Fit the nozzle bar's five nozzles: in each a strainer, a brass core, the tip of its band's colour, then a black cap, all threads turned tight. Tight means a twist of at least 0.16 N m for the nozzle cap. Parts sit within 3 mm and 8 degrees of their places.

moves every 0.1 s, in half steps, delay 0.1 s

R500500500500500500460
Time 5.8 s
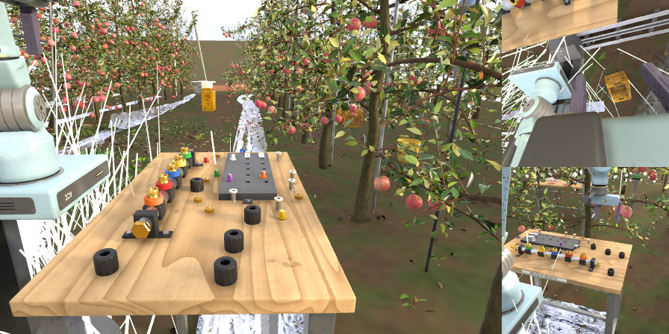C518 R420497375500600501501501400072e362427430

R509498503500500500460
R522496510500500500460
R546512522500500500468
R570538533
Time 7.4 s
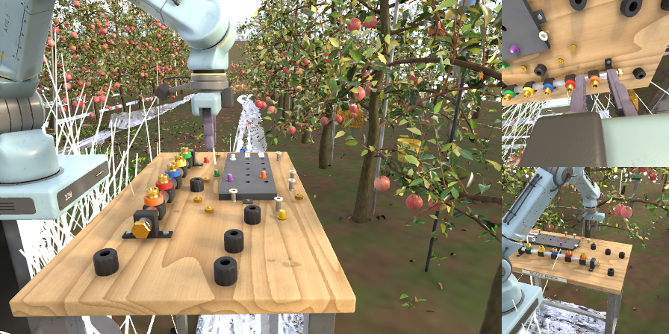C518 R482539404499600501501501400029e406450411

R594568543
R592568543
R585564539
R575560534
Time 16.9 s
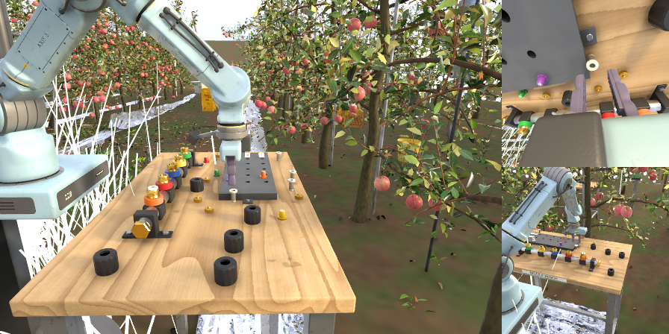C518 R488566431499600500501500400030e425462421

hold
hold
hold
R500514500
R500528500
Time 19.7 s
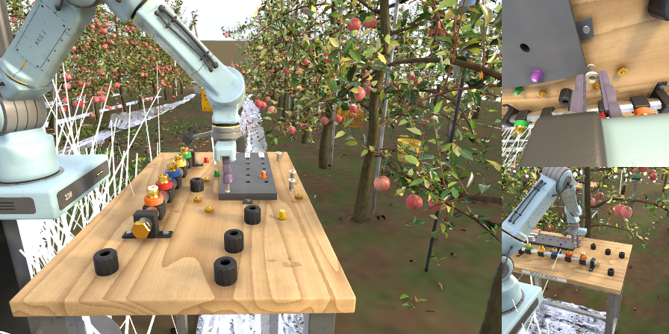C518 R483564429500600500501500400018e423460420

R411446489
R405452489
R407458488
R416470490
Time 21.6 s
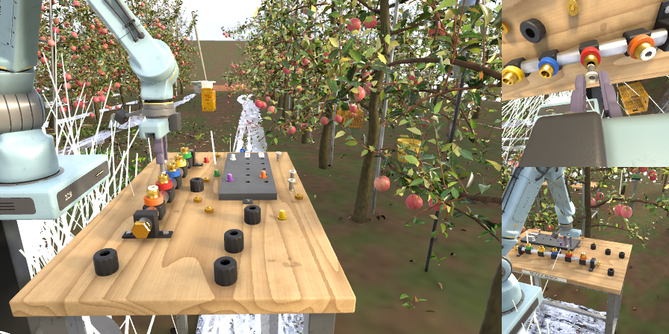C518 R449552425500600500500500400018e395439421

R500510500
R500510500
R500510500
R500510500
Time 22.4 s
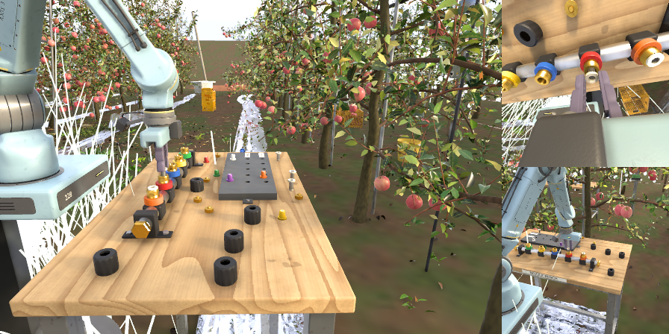C518 R449557425500600500500500400018e398441420

R498512501
R498510501
R500508500
hold
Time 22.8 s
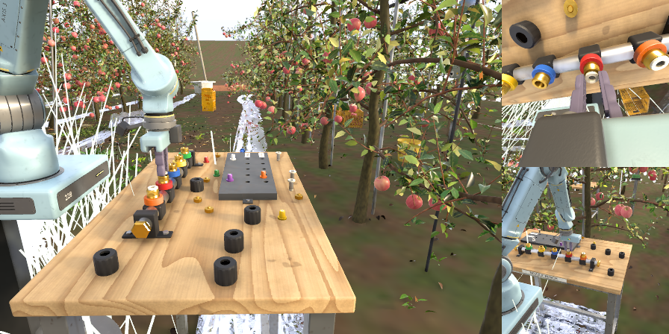C518 R449559425500600500500500400018e400442420

R500502500
hold
hold
R500500500500500500510
R500500500500500500509
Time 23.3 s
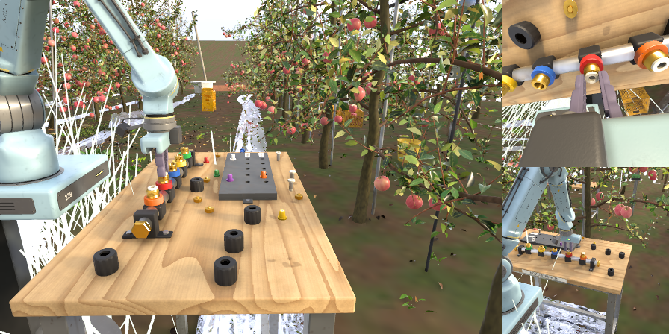C518 R449559425500600500500500400018e400442420

hold
hold
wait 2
R501496502
R502490506500500500503
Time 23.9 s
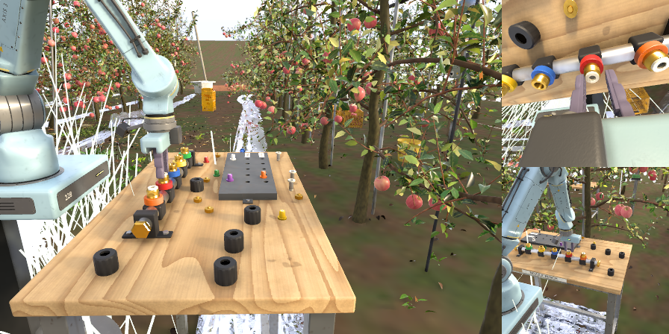C518 R449559425500600500500500400027e400442420

R511478507
R526472509
R557478516e520512498
R587490526
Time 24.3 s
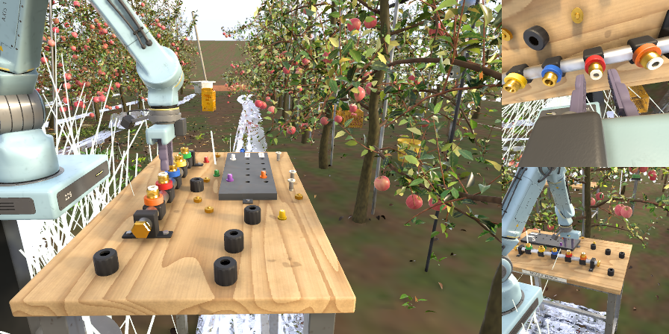C518 R453555427500600500500500400030e399441421

R608504533
R611512536
R613516535
R613518535
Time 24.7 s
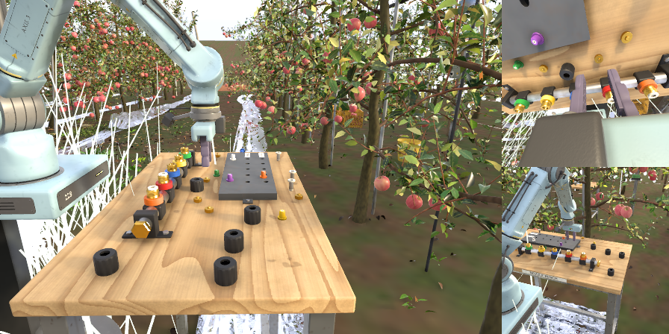C518 R476556434499600500500500400030e413450422

R613518535
R612516533
R612516533e571582527
R608518534
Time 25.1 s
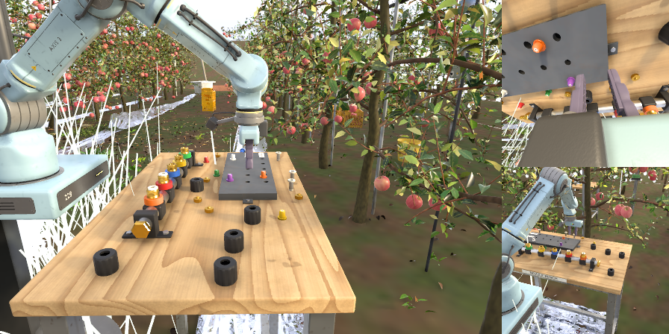C518 R500559441499600500500500400030e429464428

R597518530
R585518527
R562522519
R541524513
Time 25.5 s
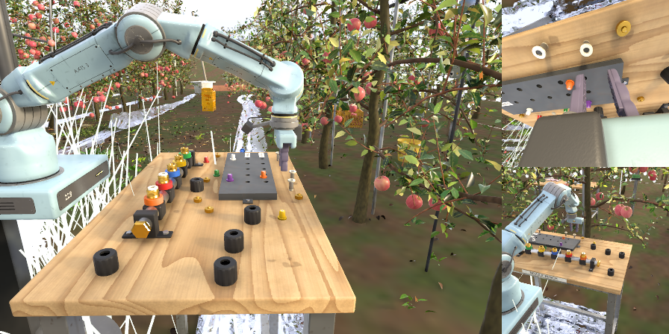C518 R520563448499600500500500400030e443484436

R520514504
hold
R500500500
hold
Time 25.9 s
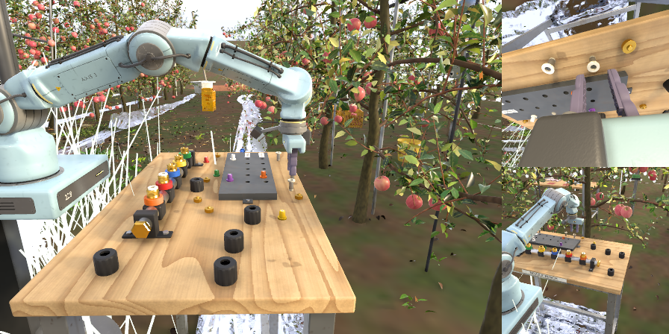C518 R524566449500600500500500400030e446491439

hold
hold
R502514499
R502528499
R501532498
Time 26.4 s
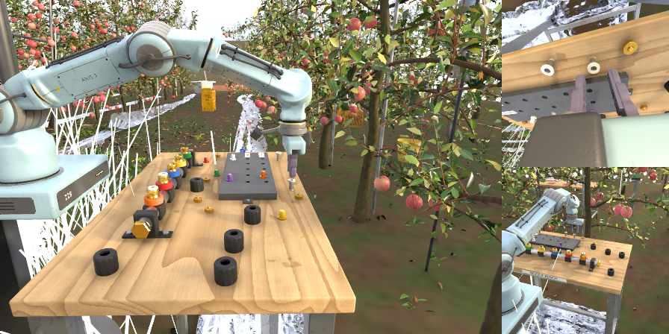C518 R524568449500600500500500400030e447492439

R501520496
R499510496
hold
hold
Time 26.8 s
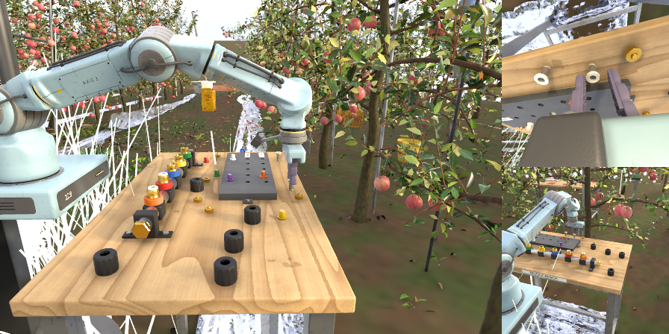C518 R524572448500600500500500400030e447494439

hold
R500500500500500500483
hold
hold
hold
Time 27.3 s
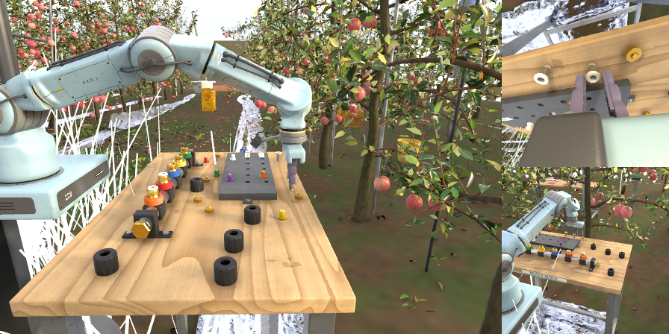C518 R524572448500600500500500400018e447494439

R500500500500500500492
hold
hold
R498480501
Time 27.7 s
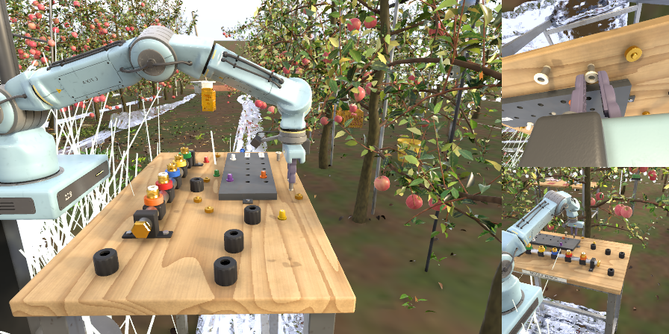C518 R524572448500600500500500400017e447494439

R489458499
R464440498
R435436499
R413448497e442398467
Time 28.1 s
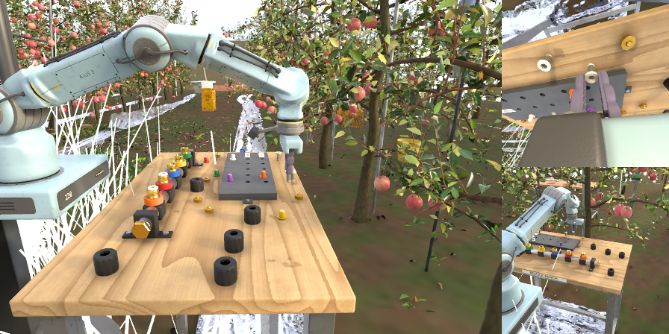C518 R521565448500600500500500400017e444486438

R405468497
R397480497
R387480498
R380482496
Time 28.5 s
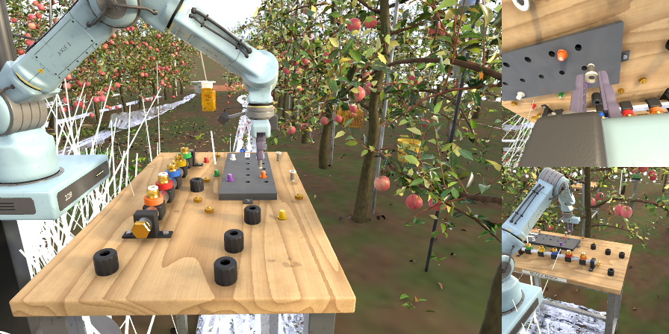C518 R501556447500600500500500400017e431465432

R378484497
R378484497e422432492
R380484496e421438494
R386486496
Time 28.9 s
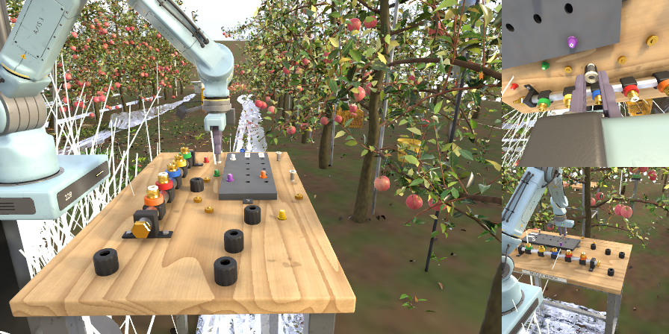C518 R475552447500600500500500400017e414448430

R399490499
R418498499
R443508498
R468510499
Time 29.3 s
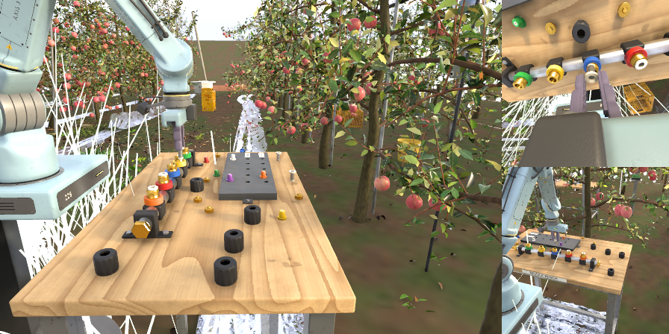C518 R453550447500600500500500400017e400438431

R487506500
hold
hold
hold
hold
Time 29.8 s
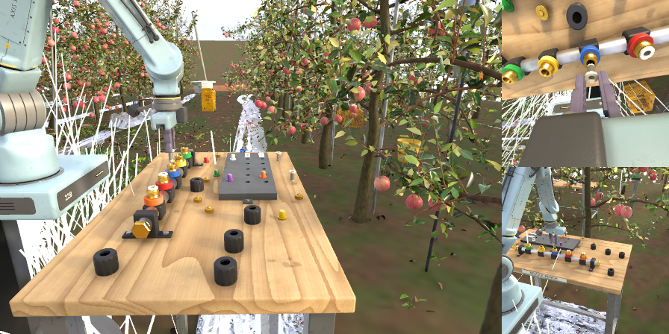C518 R449551447500600500500500400017e398437432

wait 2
R500502500
R500504500
R500508500
R500510500
R500510500
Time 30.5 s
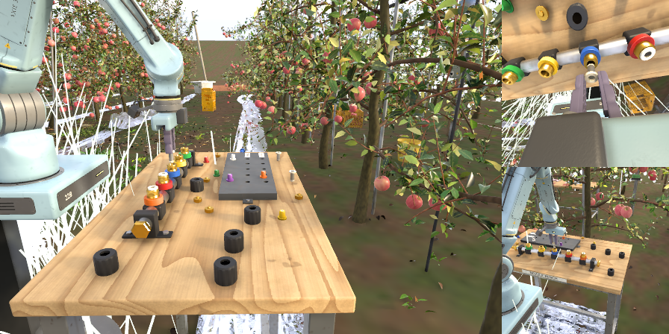C518 R449552447500600500500500400017e399438432

R500510500
R502510499
R502510499
R500510500
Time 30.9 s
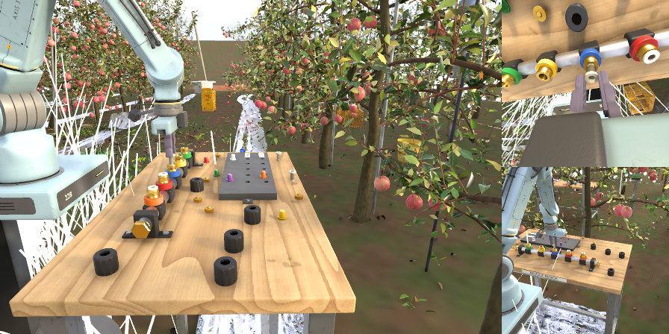C518 R449555446500600500500500400017e400439431

R498510501
R500510500
R500510500
R500510500
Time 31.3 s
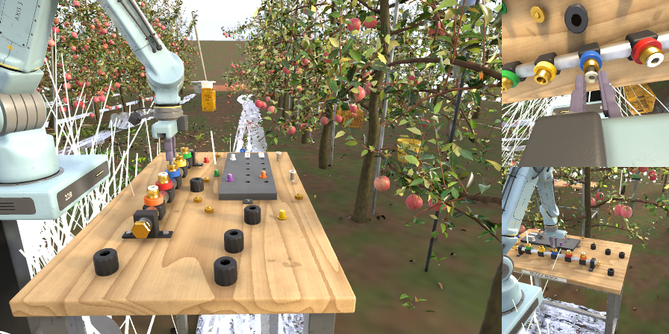C518 R449557447500600500500500400017e402440431

R500510500
R500510500
R500506500
R501504502
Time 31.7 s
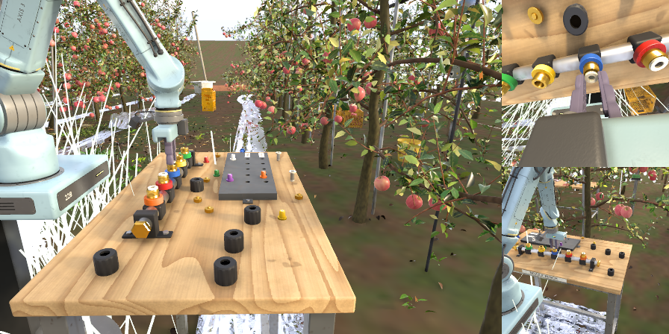C518 R449559447500600500500500400017e404441431

hold
R500500500
hold
hold
R500500500500500500510
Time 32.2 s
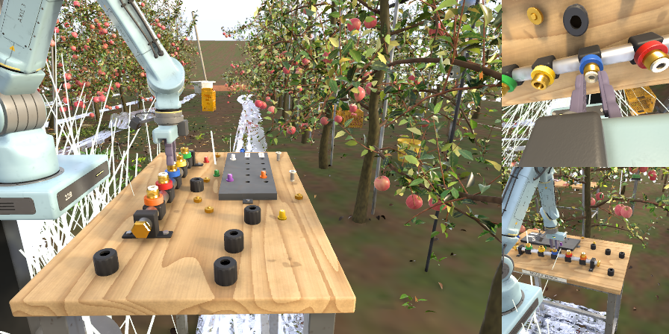C518 R449559447500600500500500400017e404441432

hold
hold
hold
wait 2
R501496502
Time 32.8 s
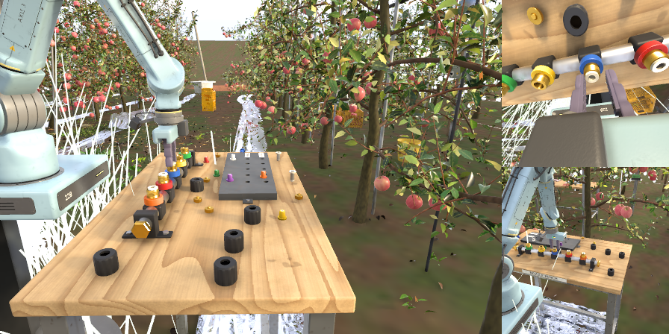C518 R449559447500600500500500400027e404441432

R502490506
R511478507
R528470508
R561478515
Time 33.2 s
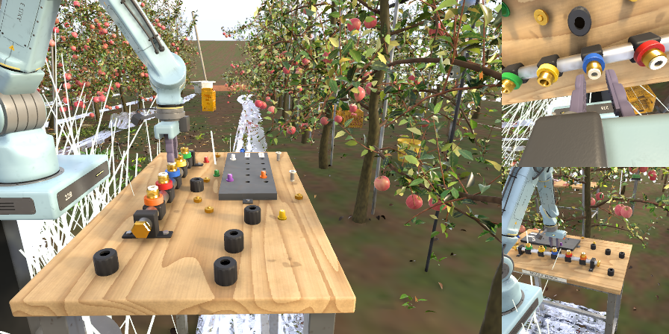C518 R450556448500600500500500400027e403440432

R592492523e551534495
R612504527
R615512528
R615516530
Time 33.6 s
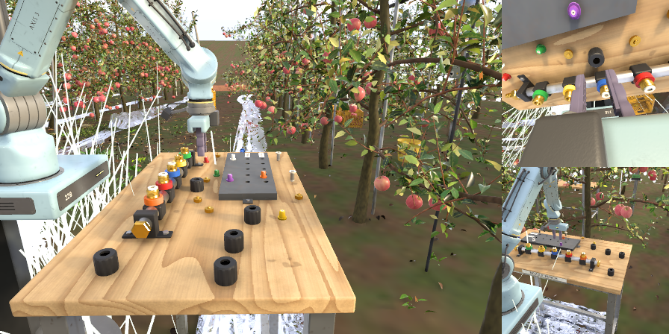C518 R471555452499600500500500400027e412446432

R617518530
R617518530
R615518530
R609516528
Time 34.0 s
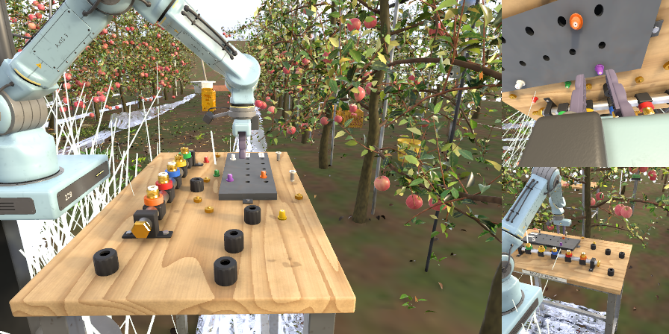C518 R496559459499600500500500400027e429461437

R604516525
R590516521
R579516520
R570516517
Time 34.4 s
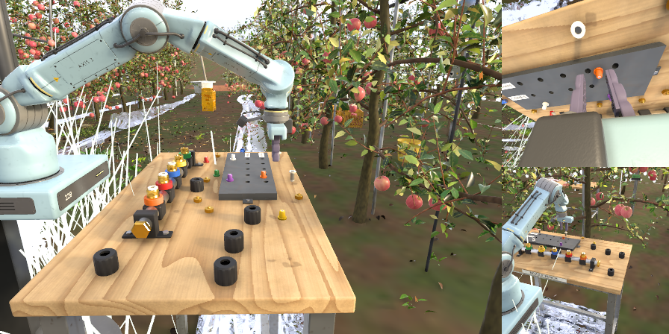C518 R517562464499600500500500400027e442479444

R554520513
R536522508
R518512503
hold
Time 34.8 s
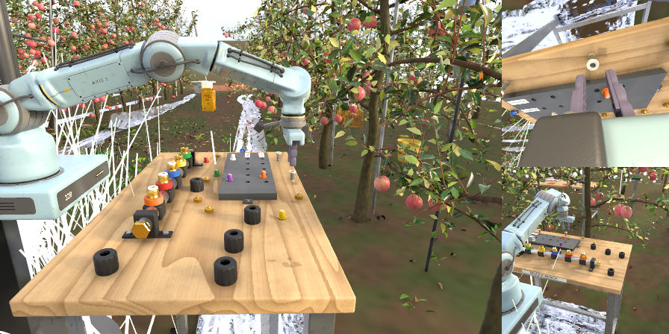C518 R527566466499600500501500400027e448495452

hold
hold
hold
R502514499
R502528499
